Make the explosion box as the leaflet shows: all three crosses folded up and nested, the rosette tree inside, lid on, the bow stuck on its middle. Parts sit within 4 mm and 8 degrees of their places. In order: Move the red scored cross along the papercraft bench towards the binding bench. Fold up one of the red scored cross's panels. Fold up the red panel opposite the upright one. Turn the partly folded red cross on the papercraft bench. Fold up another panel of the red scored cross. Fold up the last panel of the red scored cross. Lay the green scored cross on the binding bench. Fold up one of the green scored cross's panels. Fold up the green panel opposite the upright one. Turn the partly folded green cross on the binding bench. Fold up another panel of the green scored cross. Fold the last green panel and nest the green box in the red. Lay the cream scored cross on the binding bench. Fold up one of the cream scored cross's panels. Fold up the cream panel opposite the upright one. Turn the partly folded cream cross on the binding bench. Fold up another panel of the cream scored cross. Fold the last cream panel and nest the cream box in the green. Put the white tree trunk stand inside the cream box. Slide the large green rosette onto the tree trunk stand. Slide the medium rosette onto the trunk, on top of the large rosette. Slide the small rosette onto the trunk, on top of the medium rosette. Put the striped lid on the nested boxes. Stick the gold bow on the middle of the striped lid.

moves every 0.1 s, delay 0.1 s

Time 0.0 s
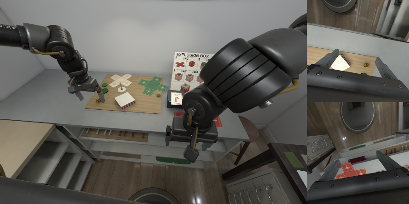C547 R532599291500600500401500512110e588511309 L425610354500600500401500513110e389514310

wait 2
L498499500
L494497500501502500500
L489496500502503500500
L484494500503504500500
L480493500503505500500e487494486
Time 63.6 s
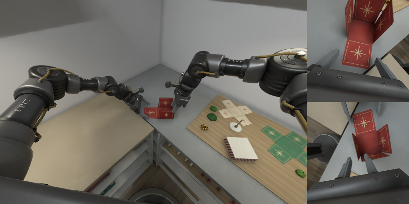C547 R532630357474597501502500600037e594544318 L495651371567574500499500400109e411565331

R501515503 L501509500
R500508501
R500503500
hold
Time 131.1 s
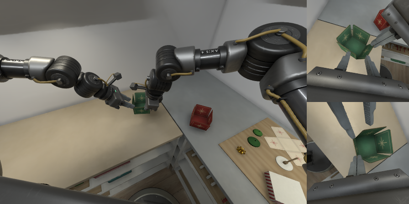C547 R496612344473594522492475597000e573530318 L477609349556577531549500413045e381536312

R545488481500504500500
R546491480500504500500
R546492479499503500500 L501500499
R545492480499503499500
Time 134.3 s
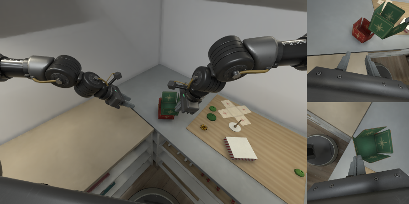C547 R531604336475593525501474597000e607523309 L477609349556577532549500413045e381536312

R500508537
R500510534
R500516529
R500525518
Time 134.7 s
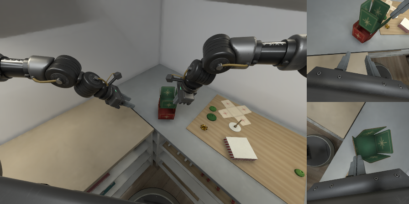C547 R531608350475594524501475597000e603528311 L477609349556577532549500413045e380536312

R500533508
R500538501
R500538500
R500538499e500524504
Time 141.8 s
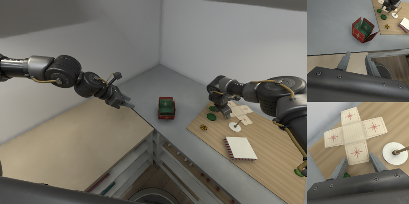C547 R622653370557581515525500403075e602563315 L477609349556577532549500413045e381536312

hold
hold
R501499499
R501497500
R505495501
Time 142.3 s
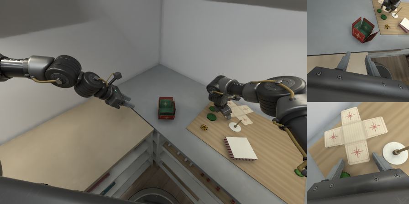C547 R622653370557581515525500403085e602563315 L477609349556577532549500413045e381536312

R513496504
R515498504
R510500503501500501500
R503500501
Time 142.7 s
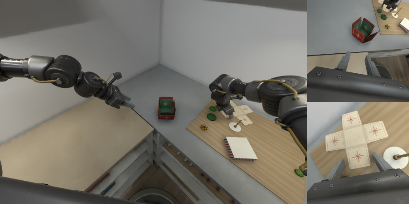C547 R626652371557581514525500403084e604562315 L477609349556577532549500413045e381536312

hold
hold
R500500499499500499500
R500502499
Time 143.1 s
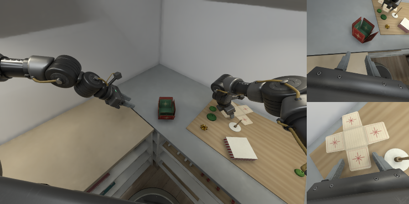C547 R627652372557581515525501403084e605562314 L477609349556577532549500413045e381536312

R500504499
R500504500
R500503500
R499502500500500500484
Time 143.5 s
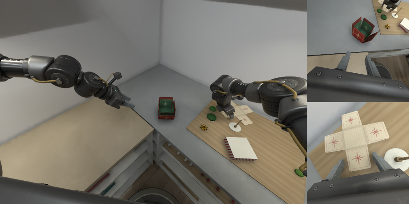C547 R627653371557581515525500403084e604563314 L477609349556577532549500413045e381536312

hold
hold
hold
R500501500500500500496
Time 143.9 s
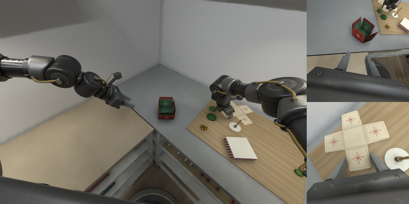C547 R627654372557581515525500403069e604563315 L477609349556577532549500413045e381536312

hold
R501501500500500500490
R501501500500500500490
R501501500500500500490
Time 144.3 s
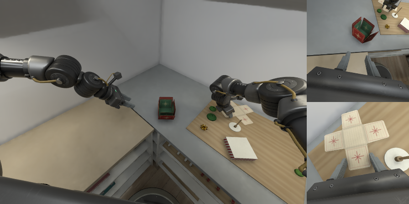C547 R626653371557580515525500403066e604563315 L477609349556577532549500413045e381536312

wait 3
R500495500
R499487498500498500500
R491471493500490500500
R481457486500481500500
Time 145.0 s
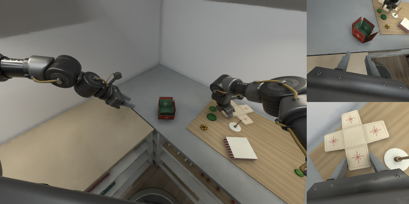C547 R626652371557580515526500403066e605562314 L477609349556577532549500413045e381536312

R470455479500471500500
R463462473500464500500
R458469469500458500500
R454469467499455501500
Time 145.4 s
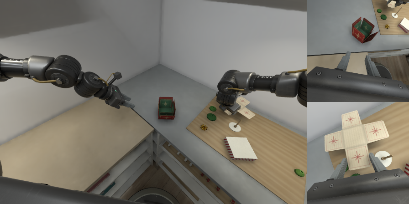C547 R617637364549580534557500418066e619546308 L477609349556577532549500413045e381536312

R451469465499453501500e542482464
R450468464500451501500e542487460
R450467464500450500500
R450466465500450500500
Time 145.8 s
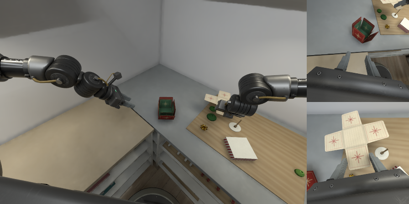C547 R599625351521581556594500465066e635538295 L477609349556577531549500413045e381536312

R449467465500450501500
R450467465500451501500
R455470469500456501500
R463475475500464501500
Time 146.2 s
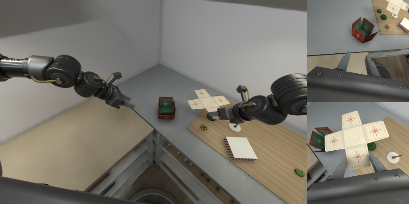C547 R580612337484580557596500528066e647536280 L477609349556577531549500413045e380536312

R475484484499475501500e506496489
R487492492
R496498498
R499500500500499500500
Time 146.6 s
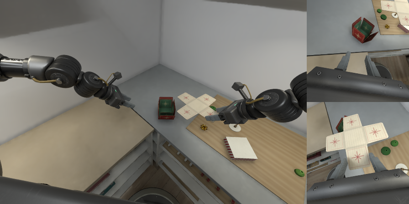C547 R570605329464581547580500560066e651534275 L477609349556577532549500413045e381536312

hold
R500500500
hold
B500500509
